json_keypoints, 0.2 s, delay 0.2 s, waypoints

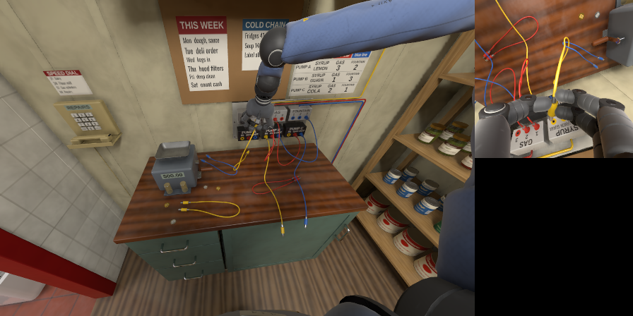R 778 -185 1222, 42 0 -91, 37 91 17, 4, tips 0 -15 158, 15 11 159, -15 13 160. Base. Camera 141 -17 1602, 75 -10 -65, -13 -99 0
{"arm": {"points": [727.1, -184.8, 1330.7, 773.3, -195.7, 1219.8, 782.3, -173.3, 1224.1], "thumb": [0.0, -15.2, 158.3], "index": [15.2, 10.9, 159.3], "middle": [-15.2, 12.6, 160.3]}, "base": [0.0, 0.0, 0.000]}

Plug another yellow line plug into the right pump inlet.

{"arm": {"points": [676.1, -189.0, 1409.3, 757.9, -191.8, 1321.0, 758.1, -171.9, 1322.9], "thumb": [0.0, 2.5, 147.0], "index": [15.2, -2.2, 151.3], "middle": [-15.2, -3.6, 151.1]}}
